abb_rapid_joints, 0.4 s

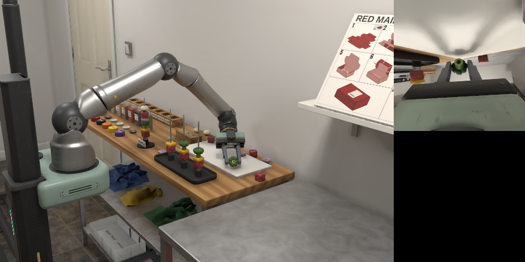R joints 5 61 2 73 -50 83 -39, 579 -205 923, -42 -71 -56, 86 -51 0, 38. Torso joints 577. Base. Camera -402 -1340 1532, 55 77 -31, 81 -58 0
MoveAbsJ [5.1,61.5,1.6,73.3,-49.5,82.8,-39.2], vmax, fine, tool0;
g_MoveTo 38.3;
Set_torso [577.1];
Set_base [0.0,0.0,0.0];

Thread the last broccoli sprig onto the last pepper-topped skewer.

MoveAbsJ [4.0,62.5,0.9,73.0,-50.2,84.4,-38.8], vmax, fine, tool0;
g_MoveTo 35.0;
